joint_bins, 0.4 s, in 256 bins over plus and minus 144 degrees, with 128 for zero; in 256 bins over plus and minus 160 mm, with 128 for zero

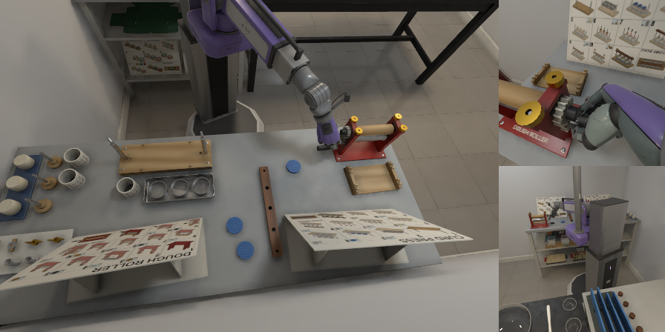R joints -8 83 70 17 -49 37, 696 170 950, -2 62 -79, 90 -34 -28, 17, tips 16 31 122, 23 63 123, 7 63 123, -8 29 65, -17 31 56. Torso joints 697. Base. Camera 949 -412 1705, -35 26 -90, 46 88 7

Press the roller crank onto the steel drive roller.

128 128 128 128 128 128 61 128 125 128 128 131 128 127 132 128 128 128 127 127 128 128 128 128 128 128
